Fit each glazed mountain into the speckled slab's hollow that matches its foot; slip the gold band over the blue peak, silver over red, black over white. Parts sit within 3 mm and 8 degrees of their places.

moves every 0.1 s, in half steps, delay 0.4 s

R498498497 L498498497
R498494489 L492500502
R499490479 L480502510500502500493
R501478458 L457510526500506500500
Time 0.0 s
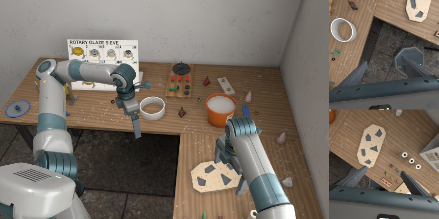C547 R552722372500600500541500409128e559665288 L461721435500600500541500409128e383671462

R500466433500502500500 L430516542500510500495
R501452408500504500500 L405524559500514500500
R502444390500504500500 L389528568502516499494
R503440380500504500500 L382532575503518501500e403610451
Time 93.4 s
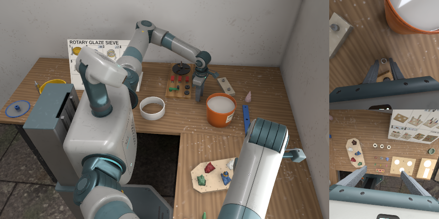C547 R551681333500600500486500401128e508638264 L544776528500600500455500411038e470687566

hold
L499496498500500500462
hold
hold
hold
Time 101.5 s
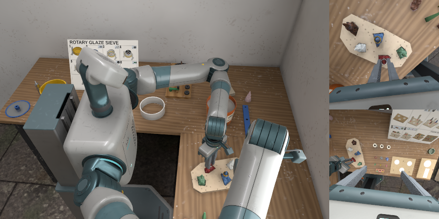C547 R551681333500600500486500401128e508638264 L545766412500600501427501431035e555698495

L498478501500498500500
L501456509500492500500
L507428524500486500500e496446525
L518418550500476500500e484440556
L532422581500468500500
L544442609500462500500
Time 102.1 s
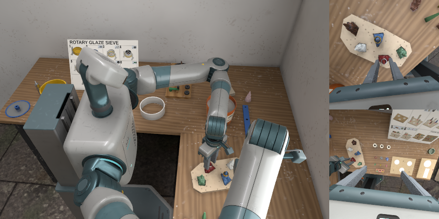C547 R551681333500600500486500401128e508638264 L545764412500600501428501431036e555696496

L550462626500460500500
L553476632500462500500
L551484628500464500500
L545490611500468500500
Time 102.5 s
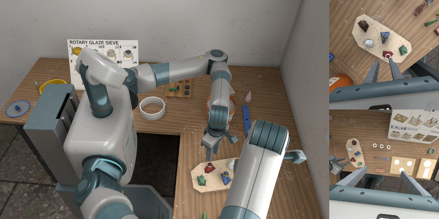C547 R551681333500600500486500401128e508638264 L548752420500600501437501422036e551687507

L533492583500476500500
L521496555502484499500
hold
hold
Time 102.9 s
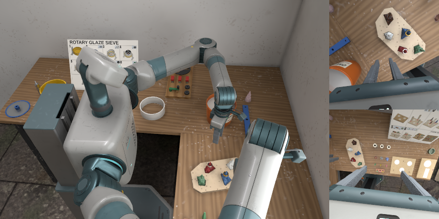C547 R551681333500600500486500401128e508638264 L557748440500600500455500411036e539686525

L500498504
hold
hold
hold
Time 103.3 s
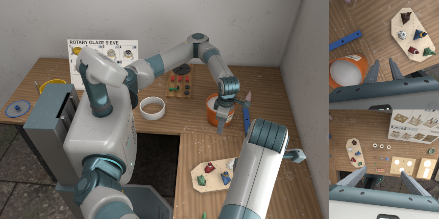C547 R551681333500600500486500401128e508638264 L560748449500600500463500407036e535686530

B499498503
B498490513
B495480528
B493470542
B492462552
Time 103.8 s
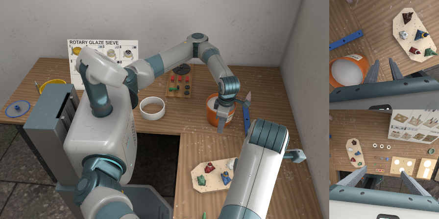C547 R551681333500600500486500401128e508638264 L560748450500600501464501407036e535685530

B491455561
B490450569
B490448572
B490448572
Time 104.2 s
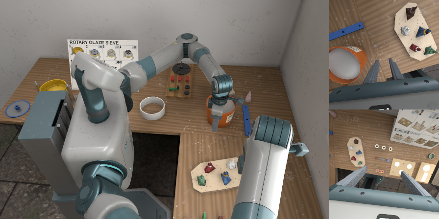C547 R555681336500600499498499400128e521638261 L550748452500600500475500403036e516685529

B490451569
B491455562
B492462553
B493470542
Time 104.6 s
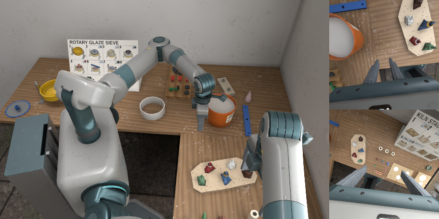C547 R561681340500600500520500402128e544638261 L532748453500600501496501400036e482686521

B495480529
B498490514
hold
hold
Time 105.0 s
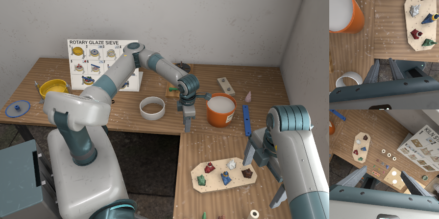C547 R566681345500600500535500406128e561638264 L518748452500600501513501401036e457686511

hold
hold
hold
hold
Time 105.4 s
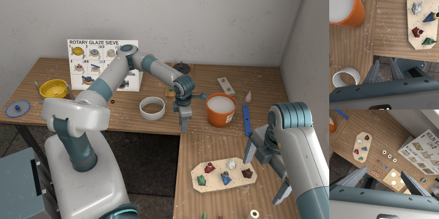C547 R566681346500600499538500407128e564638265 L516748452500600501515501401036e454686509

hold
hold
L488498507
L474498518500500500503
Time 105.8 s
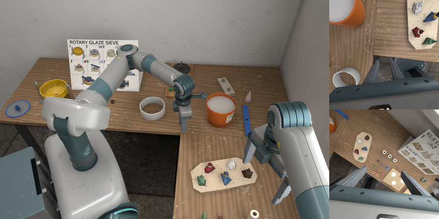C547 R566681346500600500538500407128e564638265 L516748452500600501515501401036e454685509

L451498539
L428500559500500500504
L409500577
L395500586500500500503
L389500591
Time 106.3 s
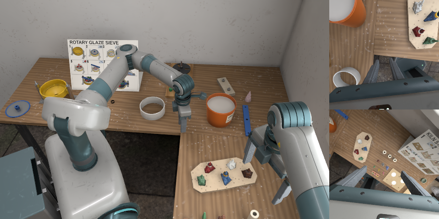C547 R566681346500600500538500407128e564638265 L514748453500600501515501401039e450686510

L387500593500500500503
L386500594
L385500592500500500504
L386498594
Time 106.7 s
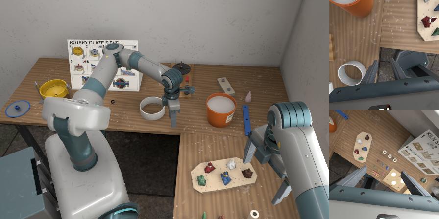C547 R566681346500600500538500407128e564638265 L500748465500600500515500401046e427686514

L387498593501500502503
L387500593
L387500593501500502503
L386500594
